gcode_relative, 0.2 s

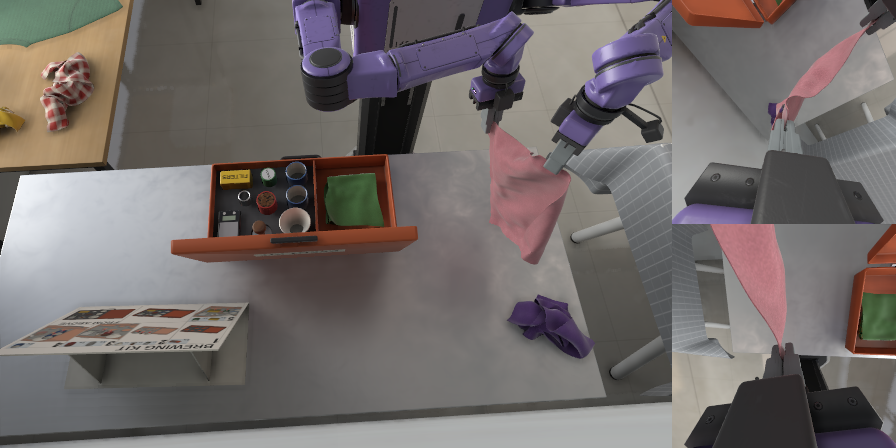R 339 114 281, 21 11 -97, 17 -98 -7, 6. L 520 157 409, 17 -10 -98, -67 72 -19, 3. Base. Camera 918 -257 1111, -40 2 -92, 7 100 -1

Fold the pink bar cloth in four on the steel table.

T1 G91 G1 X-11.5 Y9.5 Z15.5 A1.4 B5.4 C3.7 S3.4
T2 G91 G1 X8.2 Y18.5 Z-15.6 A2.1 B1.9 C-6.2 S0.0
